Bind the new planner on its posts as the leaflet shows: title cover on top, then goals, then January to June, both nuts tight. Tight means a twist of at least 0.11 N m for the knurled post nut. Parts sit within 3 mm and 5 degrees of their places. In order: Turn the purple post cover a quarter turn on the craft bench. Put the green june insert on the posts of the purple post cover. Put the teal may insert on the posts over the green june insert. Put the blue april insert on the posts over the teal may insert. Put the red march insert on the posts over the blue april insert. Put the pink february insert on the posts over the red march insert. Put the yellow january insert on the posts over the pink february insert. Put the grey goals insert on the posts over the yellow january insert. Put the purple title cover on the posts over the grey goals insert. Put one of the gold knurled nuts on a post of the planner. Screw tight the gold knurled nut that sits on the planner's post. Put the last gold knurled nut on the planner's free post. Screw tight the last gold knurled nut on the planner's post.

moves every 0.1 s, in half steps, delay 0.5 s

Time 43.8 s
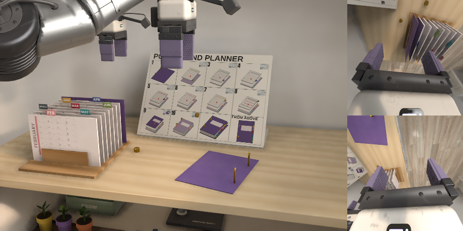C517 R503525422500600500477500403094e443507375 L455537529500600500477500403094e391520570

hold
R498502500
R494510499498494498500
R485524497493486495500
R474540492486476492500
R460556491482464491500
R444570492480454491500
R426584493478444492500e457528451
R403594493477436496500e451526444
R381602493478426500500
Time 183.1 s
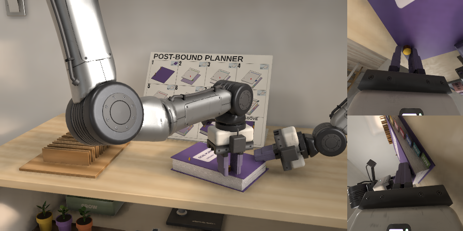C517 R553593468407532520531595493000e639509453 L533594447500600500595500531021e472541392

L489500506502490500500
L499500484502492500500
L509500470500492500500e500496480
L516500465500490500500e504494479
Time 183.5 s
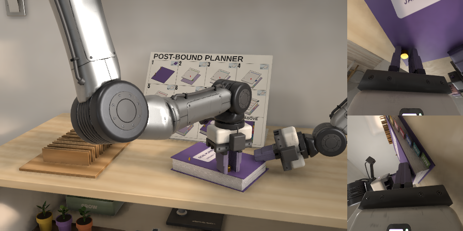C517 R553593468407532520531595493000e639509452 L532594451500600500593500537021e474541394

L518500466500490500500
L517502481500490500500
L512500498500490500500
L499500518500490500500
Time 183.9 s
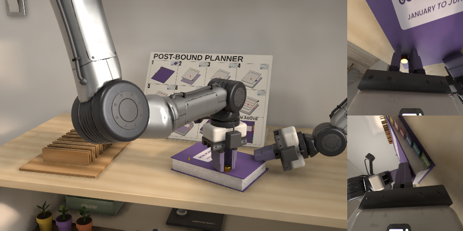C517 R553593468407532520531595493000e639509452 L531594453500600500590500544021e474541394

L487500529500492500500
L480500538500492500500
L480500534500490500500
L483498519500490500500
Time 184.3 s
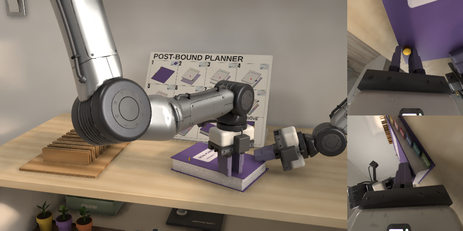C517 R553593468407532520531595493000e639509453 L534594447500600500587500550021e476539390

L489498504502490500500
L502500486502490500500
L514502473500490500500
L525500467500492500500
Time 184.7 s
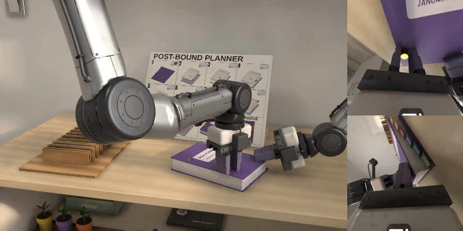C517 R553593468407532520531595493000e639509452 L532594451500600500583500555021e477539392

L525500471500492500500
L522500484500490500500e508498497
L511500502500490500500e498504514
L495500517500490500500e486510525
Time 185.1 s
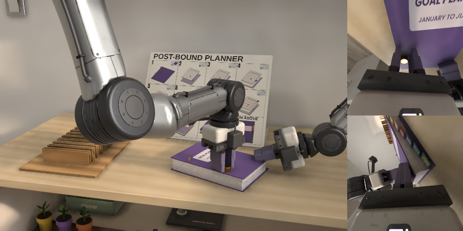C517 R553593468407532520531595493000e639509452 L530594453500600500579500561021e477539391

L480500526500490500500e484510523
L473500533500490500500
L473500531500490500500
L482500515502492500500
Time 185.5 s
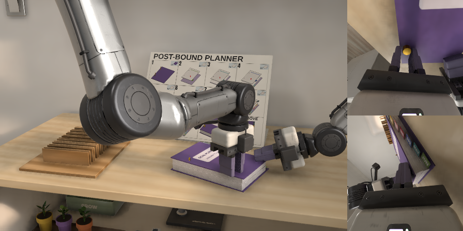C517 R553593468407532520531595493000e639509452 L535594447500600500575500566021e480538388

L494500501502492500500
L508500488502490500500
L517500483500490500500
L514500487
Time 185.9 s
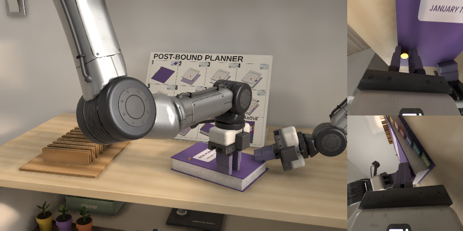C517 R553593468407532520531595493000e639509452 L532594451500600500570501572021e477539392

L505500495
hold
hold
hold
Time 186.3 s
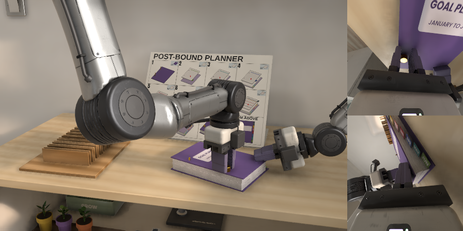C517 R553593468408532520531595493000e639509452 L531594452500600500565500576021e477539391

L500500500500500500479
hold
hold
hold
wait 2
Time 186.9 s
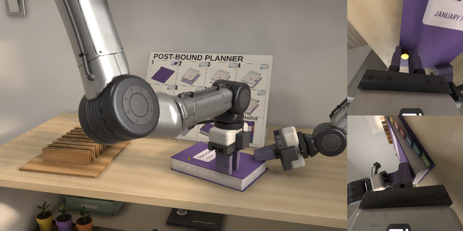C517 R553593468407532520531595493000e639509452 L532594451500600500563500578021e479538389

hold
hold
L500500500500546500500
L500500500500592500500e447524546
L500500502500616498500
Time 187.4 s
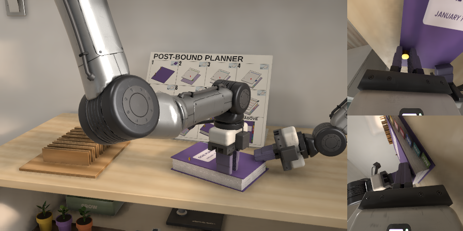C517 R553593468407532520531595493000e639509452 L532594450500600500563500578017e479538390

L500500502500618498500
L500500502500618500500e444518573
L500500502500618500500
L502500502500618500500
L502500502500620500500
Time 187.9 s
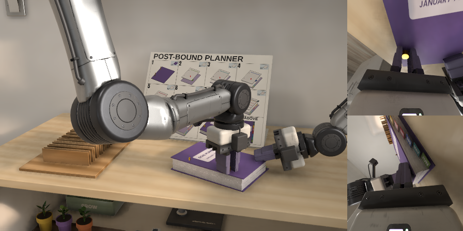C517 R553593468407532520531595493000e639509452 L532594450500600500588500547017e474541394

L502500502500620498500
L502500502500620498500e465492587
L502500502500618498500
L502500502500618500500
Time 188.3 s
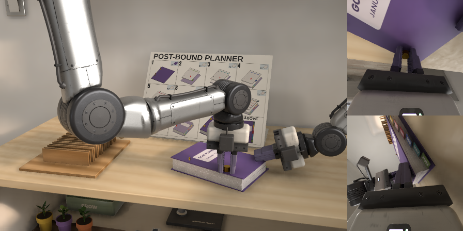C517 R553593468407532520531595493000e639509453 L532594450500600500594500467017e463544408

L502500502500618500500
L502500502500618500500
L502500500500620500500
L502500500500620498500
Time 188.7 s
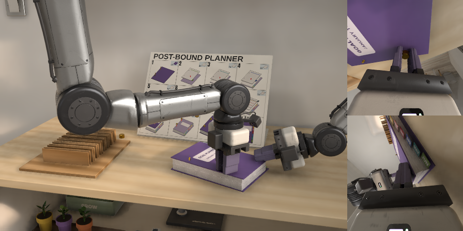C517 R553593468407532520532595493000e639509453 L532594450500600500539500408017e455544423

L502500500500620500500
L502500500500618500500e511458585
L502500500500618500500
L502500500500618500500
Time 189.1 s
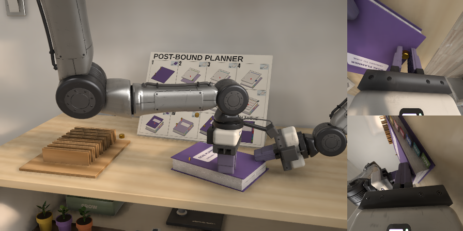C517 R553593468407532520532595493000e639509453 L532594450500600500460500408017e452540440

L502500500500620500500
L502500500500620500500e521462551
L500500500500618500500e510480525
L500500498500612500500e503494508
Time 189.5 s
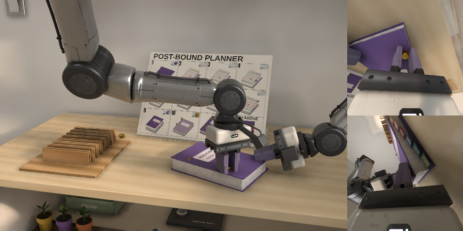C517 R553593468407532520532595493000e639509453 L532594451500600500405500468017e452534456

L500500498500572500500
L500500500500530500500e500500500
hold
hold
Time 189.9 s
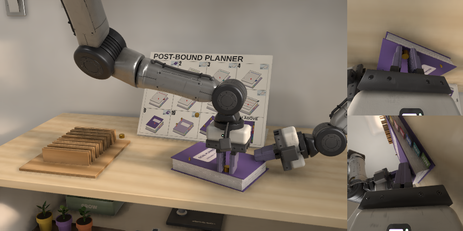C517 R553593468407532520532595493000e639509453 L532595451500600500412500548018e457525470

L498500500500532500500e501496504
L498500500500558500500e503494508
L498500500500550500500
hold
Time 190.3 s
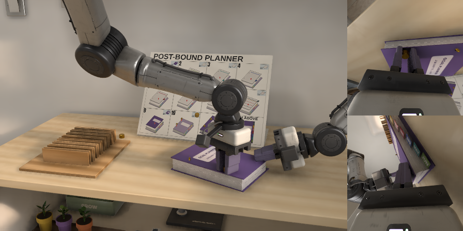C517 R553593468407532520532595493000e639509453 L533595451500600500440500580017e457524471

hold
hold
L498500500500502500515
L500500500500502500513
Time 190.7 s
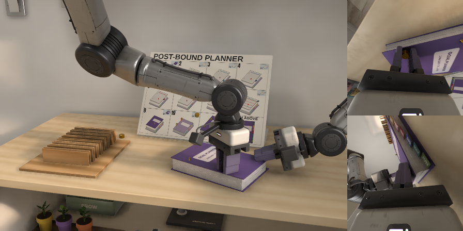C517 R553593468407532520532595493000e639509453 L533595450500600500460500592017e457524471

hold
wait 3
L500490500
L498474500
L484466515500482500500
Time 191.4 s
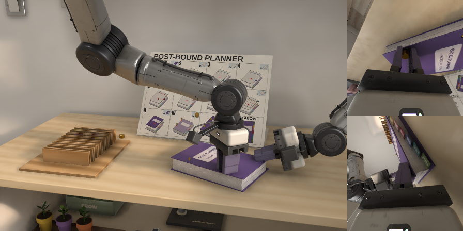C517 R553593468407532520532595493000e639509453 L532595450500600500464500593019e457523472

L461472541500450500500
L437482566500426502500
L423492579500416500500
L421498583500414500500e409506478
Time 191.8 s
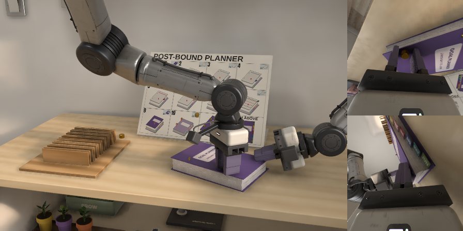C517 R553593468407532520532595493000e639509453 L533594451500600500465500594030e457523472

L419502583500416500500e416506472
L421502583500416500500
L419502583500416500500
L421502583500416500500
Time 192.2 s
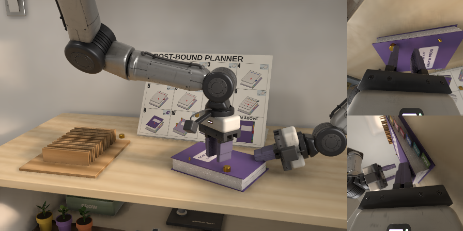C517 R553593468407532520532595493000e639509452 L526588458500600500439500579030e448522473

L422500585500416502500
L422500585500416502500
L420500585500416500500
L419500583502418500500
